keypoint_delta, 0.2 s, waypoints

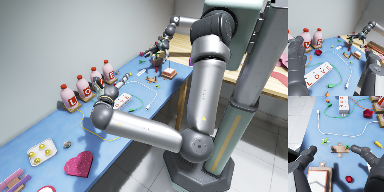R 65 564 1034, -43 57 -70, -86 -2 52, 72, tips 0 -51 145, 23 102 129, 0 38 140, -23 102 129. L -169 442 629, -1 7 100, 96 -27 3, 126, tips 0 76 145, 23 -74 147, 0 -74 147, -23 -74 147. Base. Camera 1492, -3 65 76, 100 4 0

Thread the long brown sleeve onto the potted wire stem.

R482528467514523522536524493t500509496i500500500m500490491r500500500 L500500500500500500500500500 B500500500
